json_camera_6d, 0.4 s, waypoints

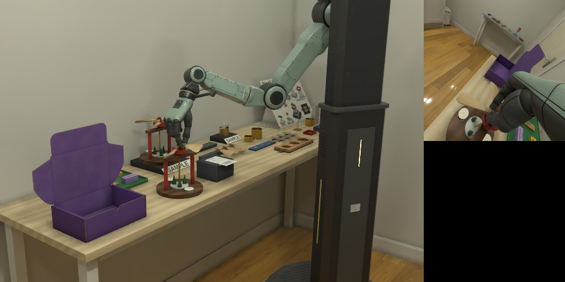R -114 2 1967, 7 95 30, -63 27 -72, 0, tips 20 42 148, 22 67 150, 8 54 76, -14 52 67. Base. Camera 735, 0 -96 -27
{"arm": {"position": [-0.114, 0.002, 1.967], "rotation": [0.770, 0.141, -0.622, -0.634, 0.274, -0.723], "gripper": 0.000, "thumb": [0.020, 0.042, 0.148], "index": [0.022, 0.067, 0.150], "middle": [0.008, 0.054, 0.076], "ring": [-0.014, 0.052, 0.067]}, "base": [0.000, 0.000, 0.000]}

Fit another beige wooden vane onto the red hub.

{"arm": {"position": [-0.112, 0.010, 1.971], "rotation": [0.771, 0.123, -0.625, -0.634, 0.237, -0.736], "gripper": 0.000, "thumb": [0.023, 0.060, 0.142], "index": [0.025, 0.050, 0.143], "middle": [0.008, 0.054, 0.076], "ring": [-0.014, 0.052, 0.068]}, "base": [0.000, 0.000, 0.000]}
